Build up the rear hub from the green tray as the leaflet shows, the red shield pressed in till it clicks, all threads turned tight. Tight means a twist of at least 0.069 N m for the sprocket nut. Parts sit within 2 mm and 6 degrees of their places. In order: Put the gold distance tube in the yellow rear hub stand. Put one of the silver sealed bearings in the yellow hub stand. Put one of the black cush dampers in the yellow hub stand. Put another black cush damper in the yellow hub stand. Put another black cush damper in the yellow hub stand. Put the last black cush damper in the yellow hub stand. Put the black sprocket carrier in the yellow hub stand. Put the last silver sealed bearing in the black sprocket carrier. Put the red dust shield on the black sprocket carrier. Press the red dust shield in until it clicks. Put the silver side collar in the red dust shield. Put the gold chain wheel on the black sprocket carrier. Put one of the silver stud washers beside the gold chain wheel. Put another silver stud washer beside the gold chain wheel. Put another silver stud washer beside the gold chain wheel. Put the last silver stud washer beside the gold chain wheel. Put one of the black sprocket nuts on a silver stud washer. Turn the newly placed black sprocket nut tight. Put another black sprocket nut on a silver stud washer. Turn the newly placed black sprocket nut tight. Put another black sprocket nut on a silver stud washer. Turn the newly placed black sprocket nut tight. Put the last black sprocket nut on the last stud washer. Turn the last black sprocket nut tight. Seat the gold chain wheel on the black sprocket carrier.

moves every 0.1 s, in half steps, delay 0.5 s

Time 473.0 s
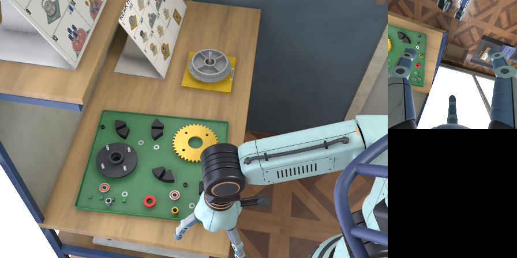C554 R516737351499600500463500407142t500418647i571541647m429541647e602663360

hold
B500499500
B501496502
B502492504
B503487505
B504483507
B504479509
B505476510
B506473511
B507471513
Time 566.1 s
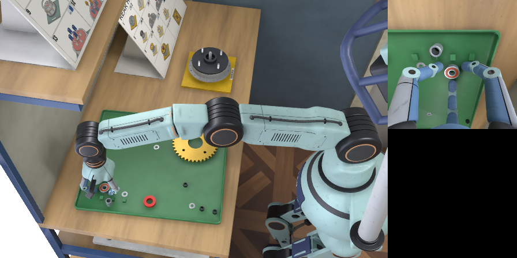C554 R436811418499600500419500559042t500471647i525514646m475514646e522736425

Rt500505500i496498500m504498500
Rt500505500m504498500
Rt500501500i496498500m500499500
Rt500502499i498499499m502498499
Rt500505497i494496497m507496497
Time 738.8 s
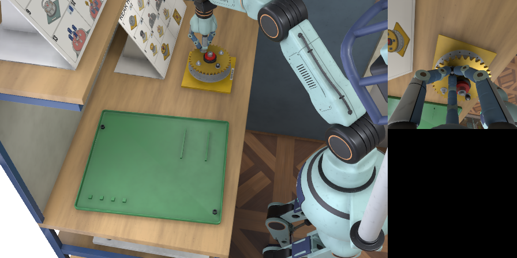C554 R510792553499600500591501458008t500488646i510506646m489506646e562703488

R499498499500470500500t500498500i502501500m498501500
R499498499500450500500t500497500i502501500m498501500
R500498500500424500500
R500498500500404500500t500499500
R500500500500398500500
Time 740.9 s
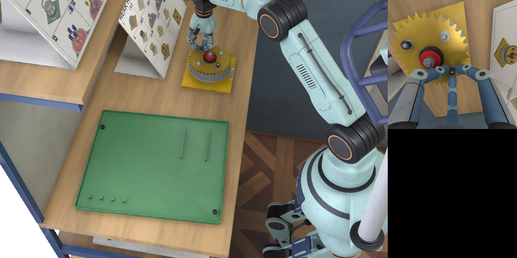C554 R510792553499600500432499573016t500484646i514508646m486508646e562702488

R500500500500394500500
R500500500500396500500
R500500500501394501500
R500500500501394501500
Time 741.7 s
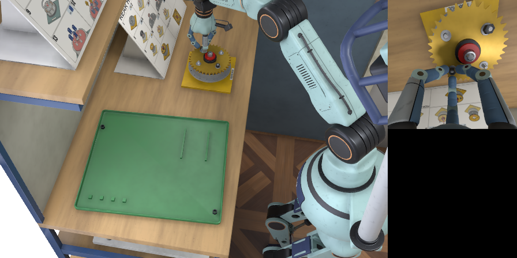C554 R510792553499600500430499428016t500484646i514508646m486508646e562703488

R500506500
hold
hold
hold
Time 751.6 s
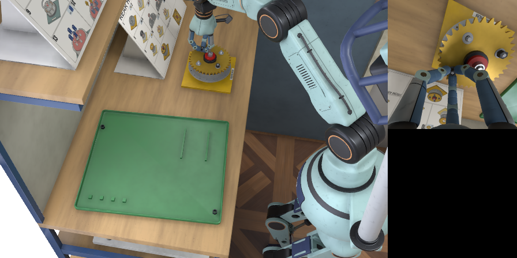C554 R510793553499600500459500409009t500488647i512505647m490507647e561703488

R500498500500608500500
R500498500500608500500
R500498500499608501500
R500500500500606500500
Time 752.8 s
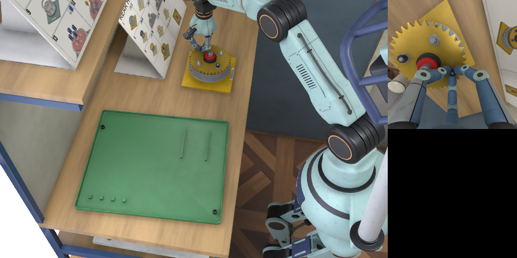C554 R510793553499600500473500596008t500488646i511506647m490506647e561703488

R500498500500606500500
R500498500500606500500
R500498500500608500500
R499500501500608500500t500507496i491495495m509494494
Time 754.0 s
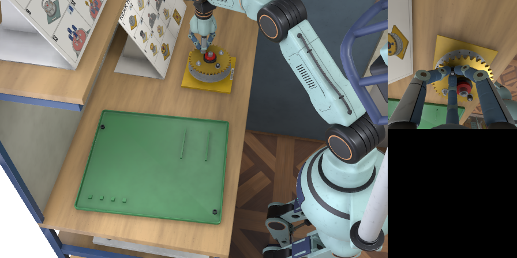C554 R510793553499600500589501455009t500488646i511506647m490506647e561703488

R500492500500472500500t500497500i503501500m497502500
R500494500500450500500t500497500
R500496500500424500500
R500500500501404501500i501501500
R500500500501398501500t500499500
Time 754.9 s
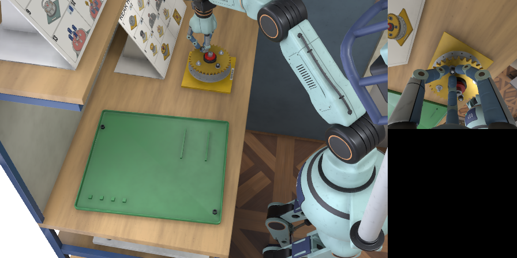C554 R510792553499600500600501491015t500485646i514508647m487508647e561703488

R500500500500392500500
R500500500501392501500
R500500500501394501500
R500500500500394500500
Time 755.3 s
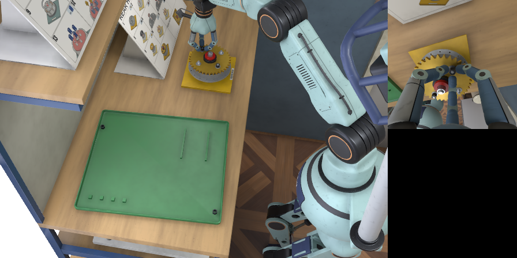C554 R510792553499600500576501565016t500484646i514508647m486508647e562703488

R500500500500394500500
R500500500500394500500
R500500500501394499500
R500500500501394499500
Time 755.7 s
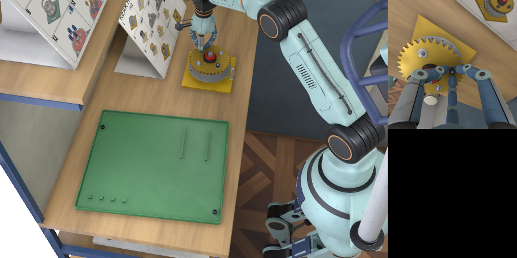C554 R510792553499600500505500600016t500484646i514508647m486508647e562703488

R500500500500396500500
R500500500500396500500
R500500500500394500500
R500500500500392500500
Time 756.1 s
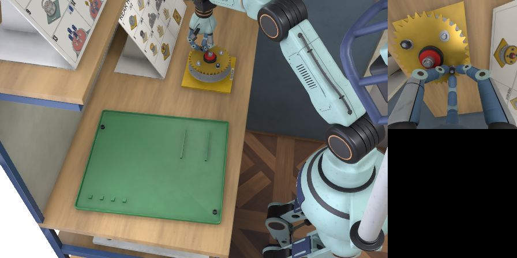C554 R510792553499600500431499573016t500484646i514508647m486508647e562703488

R500500500500394500500
R500500500500396500500
R500500500501394501500
R500500500501394501500
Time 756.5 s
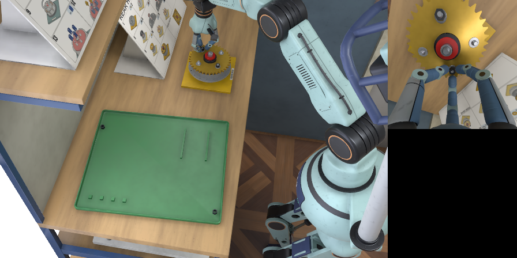C554 R510792553499600500400499501016t500484646i514508647m486508647e561703488

R500500500500398500500
R500502500500424500500
R500504500500452500500
R500506500500478500500
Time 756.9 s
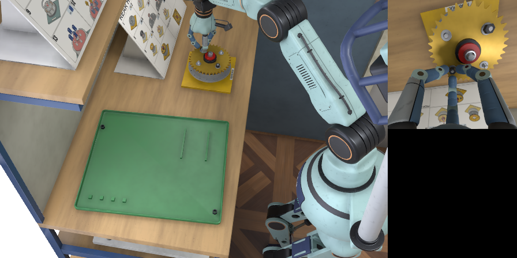C554 R510792553499600500431500428016t500484646i514508647m486508647e561703488

R500508500
hold
R500502500500500500500
hold
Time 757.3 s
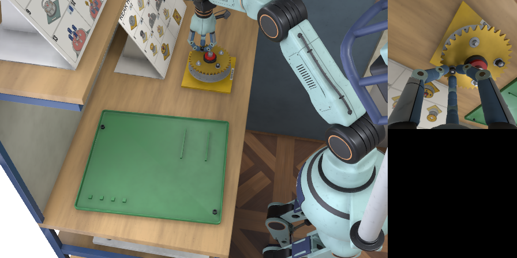C554 R510792553499600500495500400016t500484646i514508647m486508647e562703488

hold
R500500500500502500500t500505500i495497500m504497500
R500500500500504500500
R500500500500510500500i495497500m504497500
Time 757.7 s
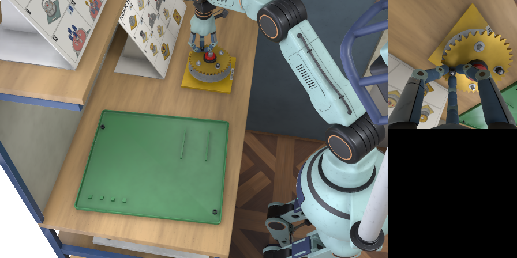C554 R510793553499600500505500400016t500484646i514508647m486508647e561703488

R500500500500520500500t500499500i499499499
R500500500500538500500t500503498i494497496m505497497
R500502500500558500500t500507497i490495494m509495495
R500500500500580500500t500509496i488494494m510494494
R500500500500596500500t500507497i489497495m508495495
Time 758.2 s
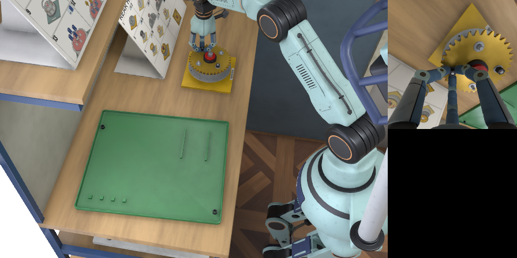C554 R510793553499600500502500400011t500487647i512507648m488507647e561703488

R500502500500604500500t500507496m509493494
R499502499500608500500t500508496i487498494m510492494
R500500500500608500500t500507497i489496495m509494495
R500500500500606500500t500508496i488495494m510494494
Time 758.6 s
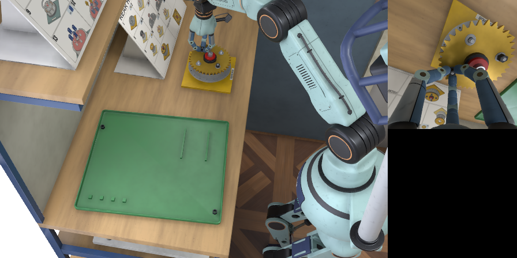C554 R510793553499600500467500406009t500488646i512504647m490507647e561703488

R499500501500606500500m511494494
R499500501500606500500
R500500500500610500500
R500500500500610500500
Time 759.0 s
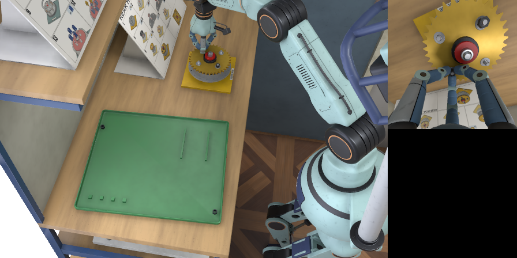C554 R510793553499600500409499458008t500488646i510506647m489505646e561703488

R499500501499608501500
R499498501499606501500
R500498500500606500500
R500500500500606500500
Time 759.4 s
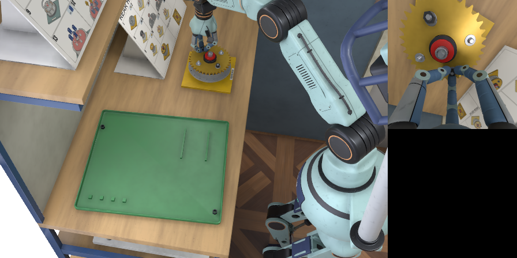C554 R510793553499600500407499536008t500488646i510506647m489505647e561703488

R500500500500606500500
R500498500500606500500
R500498500499608501500
R500500500499608501500
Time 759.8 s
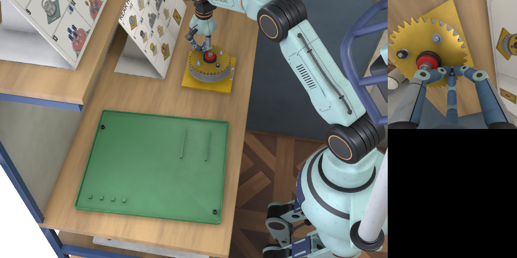C554 R510793553499600500464499593008t500488646i510506647m489505647e561703488

R500500500499608499500i490494494m512495493
R500498500499608499500
R500498500500606500500
R500498500500608500500
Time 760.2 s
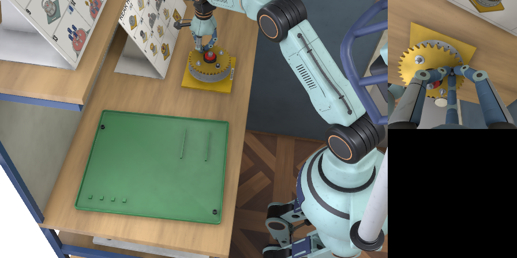C554 R510793553499600500542500591008t500488646i510506647m489505647e561703488

R500500500500610500500i490496495m508492494
R500500500500602500500t500509496i488496494m508490494
R500500500500560500500t500508496i490497495m506491495
R500500500501522499500i489496494m508491495
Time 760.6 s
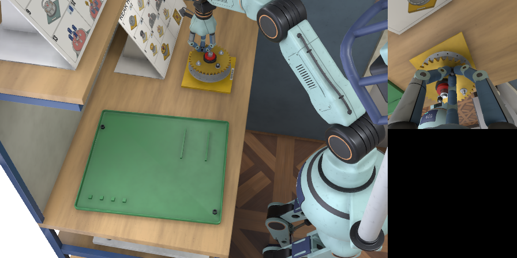C554 R510793553499600500595501531008t500488646i511505647m490507646e561703488

Ri490496495m507492495
Rt500506497i492497496m506493496
R497498500t500505498i494498497m505495497
R497494500501496501500t500502499i498499499m502498499
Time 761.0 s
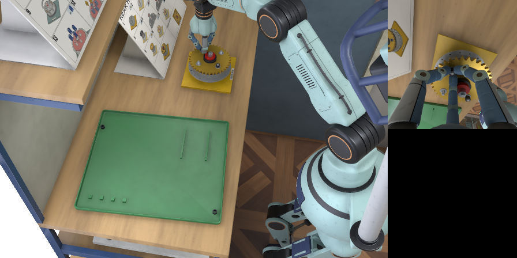C554 R510793553499600499591501458008t500488646i511505647m490507646e561703488

R500492500501488501500t500499500i501500500m499501500
R500492500500472500500t500497500i503501500m498501500
R500492500500452500500t500497500
R500496500500428500500
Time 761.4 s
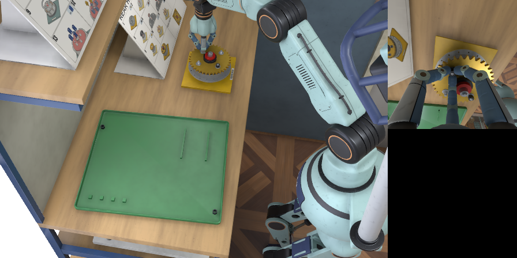C554 R510793553500600500589500454008t500488646i510506647m489506646e561703488

R500500500500408500500i502501500m499501500
R500502500500402500500
R500500500500400500500m499500500
R500500500500400500500m499500500
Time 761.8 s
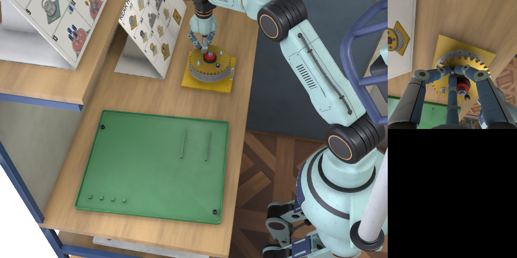C554 R510792553499600500595501469012t500486646i512507647m488507647e561703488

R500500500500400500500
R500500500500400500500t500499500
R500500500500400500500
R500500500500400500500
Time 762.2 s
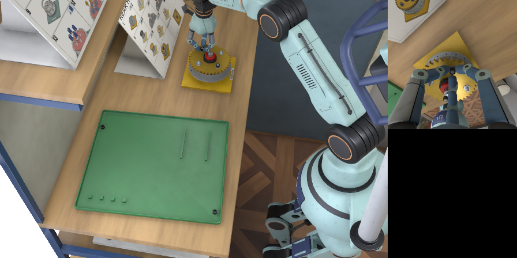C554 R510792553499600500593501536016t500484647i514508647m487508646e562703488

R500500500500400500500
R500500500500400500500
R500500500500400500500
R500500500500402500500
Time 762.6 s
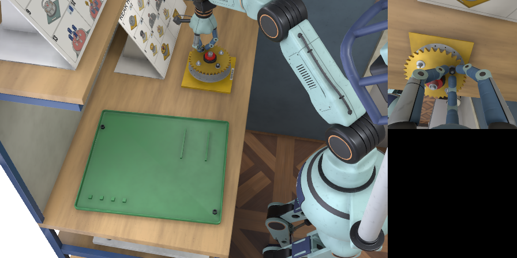C554 R510792553499600500543500590017t500484647i515508647m486508647e562703488

R500500500500402500500
R500500500500400500500
R500500500500400500500
R500500500501400501500
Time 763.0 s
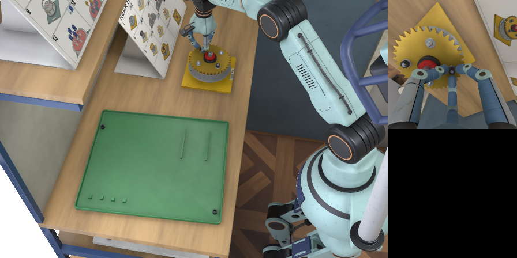C554 R510792553499600500468500595017t500483647i515508647m486508647e561703488

R500500500501400501500
R500500500500402500500
R500500500500406500500
R500502500500428500500
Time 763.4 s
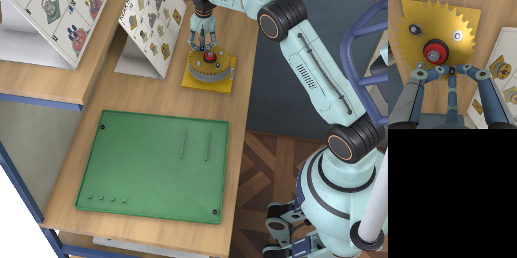C554 R510792553499600500412499548017t500483647i515508647m486508647e561703488

R500504500501454499500
R500508500501478499500
R500508500
R500506500
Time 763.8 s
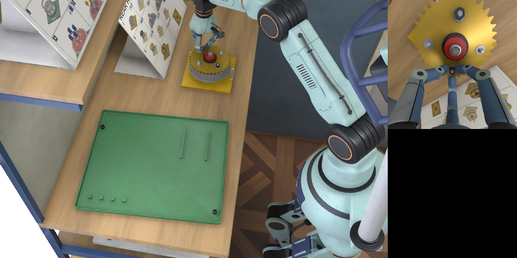C554 R510792553499600500404499473017t500483647i515508647m486508647e562703488

hold
hold
hold
Rt500505500i495497500m504498500
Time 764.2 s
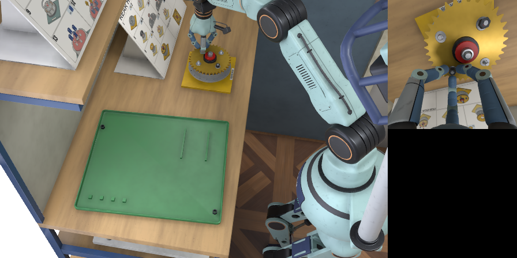C554 R510793553499600500416500446017t500483647i515508647m486508647e561703488

R500500500500504500500
R500500500500510500500t500505500i495497500m504497500
R500500500500520500500t500501500i499500499m504497500
R500502500500538500500t500505498i492496496m506496497
R500502500500558500500t500514492i482490488m517490489
R500500500499580501500t500521487i473485481m524486481
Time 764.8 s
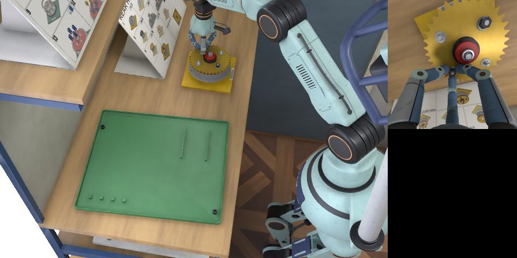C554 R510793553499600500416500446016t500484647i514508647m486508647e561703488

R500500500499598501500t500518489i477487484m521488484
R500500500500604500500t500519489i475486482m523487483
R500498500500608500500t500521487i473485479m525485480
R500498500500610500500t500522487i472485478m526484479
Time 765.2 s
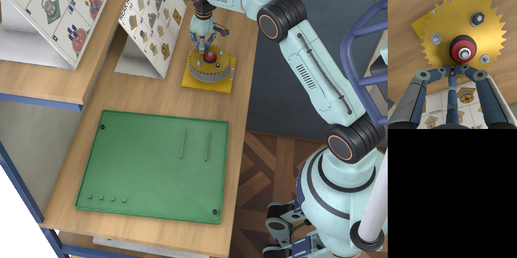C554 R510793553499600500408500461010t500487647i512506647m490506647e561703488

R500498500499608499500
R499498499500606500500
R499498499500608500500
R500498500500606500500
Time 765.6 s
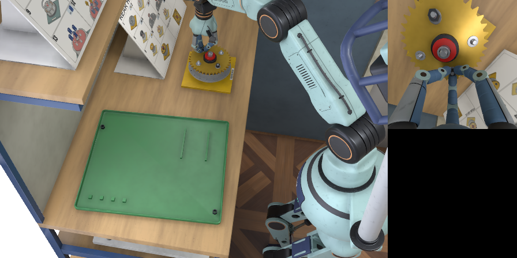C554 R510794553499600500404499529007t500488646i510505646m491506646e561703488

R500498500500608500500
R500498500500608500500
R499498501499608501500
R499498501500608500500
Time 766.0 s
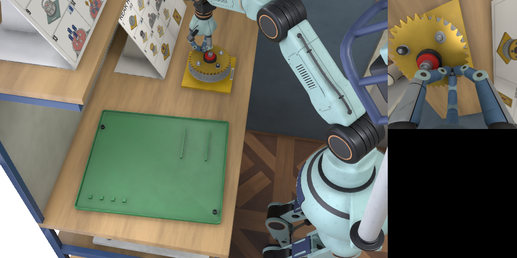C554 R510794553499600500457499590006t500488646i510505646m491506646e561703488

R500498500500606500500
R500498500500608500500
R500498500500608500500
R499498501500606500500
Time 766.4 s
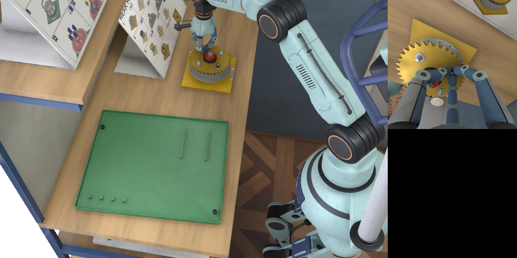C554 R510794553499600500536500593006t500489646i510505646m491506646e561703488

R499500501500608500500t500522486m521479480
R499500501500608500500i470488478m518476480
R500500503501602499500m514475482
R501500501503564500500i468492478m513473483
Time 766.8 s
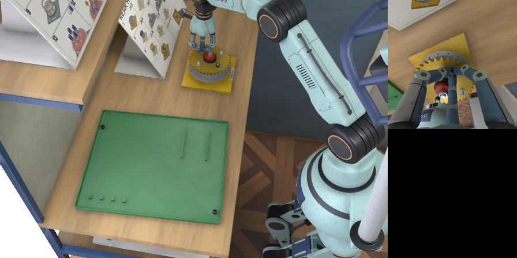C554 R510793553499600500593501537006t500488646i510505646m491507646e561703488

R499498496501524501500t501522486i475497484m512472483
Rt500520488i479494485m510485489
R498500494
R498500494499496499500t500493502i510512505m481503508
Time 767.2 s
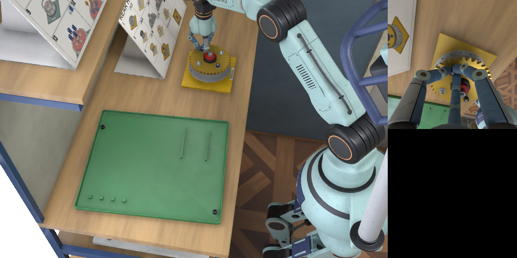C554 R510793553499600499591500459008t500488646i512501646m498511644e561704488

R498500494499482499500
R498498494500468500500i509513505
R498494494500456500500t500497500m482500506
R497492497500448500500i501504501m482500506
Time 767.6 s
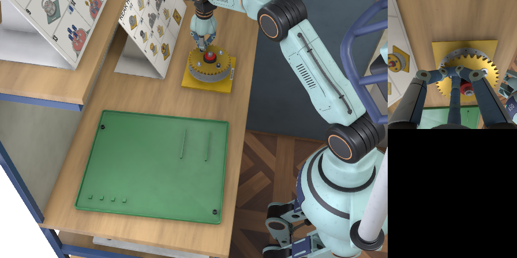C554 R510793554499600501575501434000t500490645i505496642m505506639e562703488

R497486500500450500500m487500503
R500484500500462500500m496499501
R501490499500478500500m502499499
R500496500m504499499
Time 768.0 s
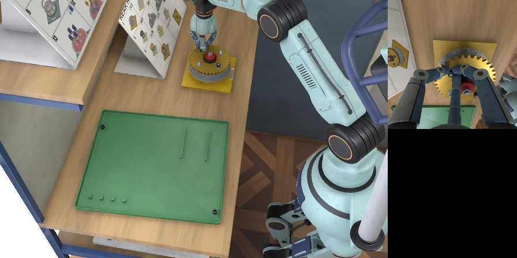C554 R510792554499600501582501443010t500484647i513505646m499510642e561703488

hold
Rm502500500
R501498499t500504500i496497500m505498500
R502484487500498500500
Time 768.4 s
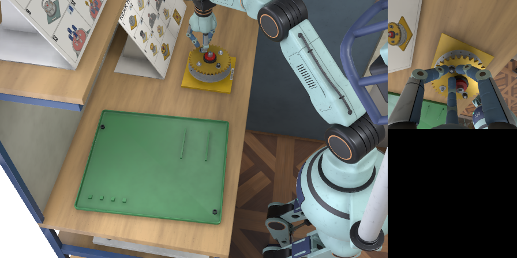C554 R510790553499600501597501475019t500484646i514508647m481509648e562702487

R502470472500492500500t500504500m505497500
R502470445500484500500t500502499i496498498m504497498
R503478422500478500500t500508496i489494494m511494494
R506488396499470499500t500502499i496498498m504498498
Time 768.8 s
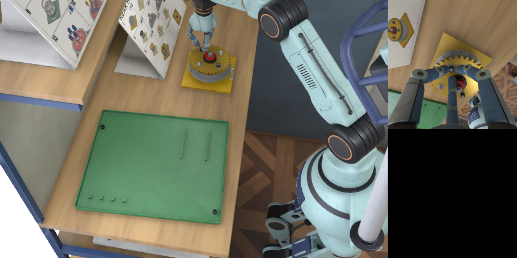C554 R510789553499600500598501478017t500484646i514508647m485508647e562702487

R506496377499462499500t500505498i493496496m507496496
R508500373500456500500i494497497m506497497
R508500373499450501500t500502499i497498498m503498498
R507500371497448500500t500499500i499500500m501500500
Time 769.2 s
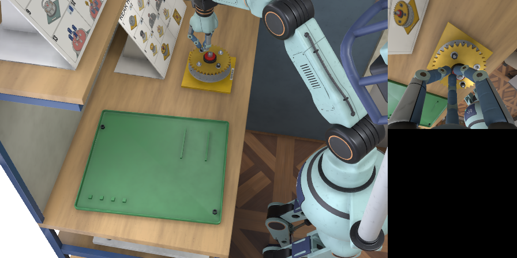C554 R510784544499600501599501487006t500488646i509505646m491505646e563696482

R505500373499450499500
R506500371499450499500i499500500m501500500
R508498373499450499500t500502500i497499499m503499499
R506500371499448499500t500505498i493496496m507497496
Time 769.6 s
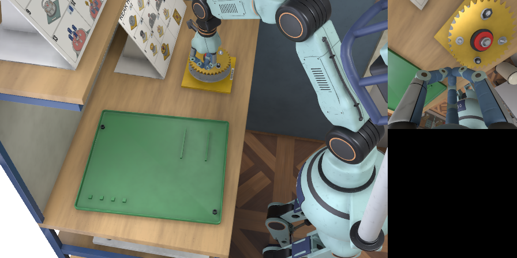C554 R513783518499600501598501517000t500491645i506503644m494503644e568682466

R505500370497448500500t500506497i492496495m508496495
R505500373497450500500t500498502i503502502m497502502
R505500373499450499500
R505498370499448499500t500498502
